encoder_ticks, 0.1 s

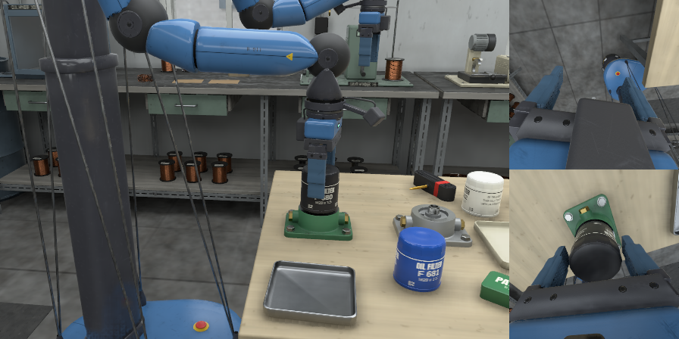R joints -19 15 73 0 -87 -168, 501 -75 93, 0 0 -100, 10 -99 0, 82. L joints 32 18 97 0 -115 -32, 463 457 254, 0 0 -100, 0 -100 0, 94. Torso joints 845. Base. Camera 717 -828 398, -40 85 -34, 91 42 0
1837,2215,2875,2047,1057,142,82,2414,2257,3147,2048,739,1682,94,845,0,0,2048

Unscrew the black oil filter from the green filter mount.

1838,2216,2869,2047,1056,218,82,2414,2258,3147,2048,739,1682,94,845,0,0,2048
